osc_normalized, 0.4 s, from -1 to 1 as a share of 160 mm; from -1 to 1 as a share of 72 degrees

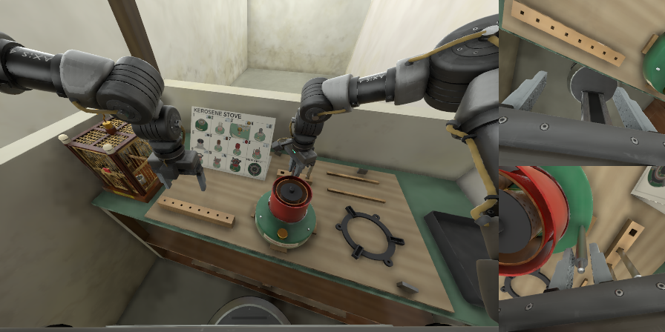R 554 -168 196, -1 1 -100, 92 38 0, 23. L 440 189 260, 0 0 -100, -8 -100 0, 97. Base. Head 0 45. Camera 131 0 652, 70 0 -71, 0 -100 0

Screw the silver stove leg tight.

[0.002, -0.004, -0.005, -0.001, -0.003, 0.381, 1.00, 0.000, 0.000, 0.000, 0.000, 0.000, 0.000, -0.76, 0.000, 0.000, 0.000, 0.000, 0.000]
